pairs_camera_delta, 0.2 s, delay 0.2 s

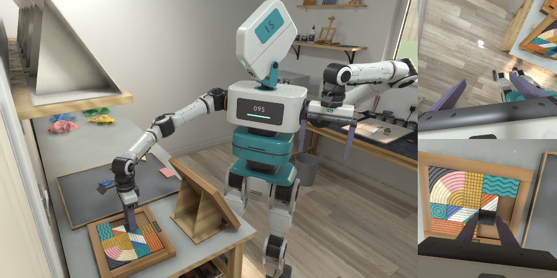R -307 332 1101, -1 91 41, -50 -36 79, 52. L 380 43 942, -1 91 41, -90 -19 40, 128. Base. Camera 804, 1 -91 -41

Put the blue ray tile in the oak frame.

R: position x=-20 y=-24 z=+25 rotation rx=+0.0 ry=+5.2 rz=+2.4 grip=+7 | L: position x=+0 y=+0 z=+0 | base forward=+0 left=+0 turn_left=+0.0
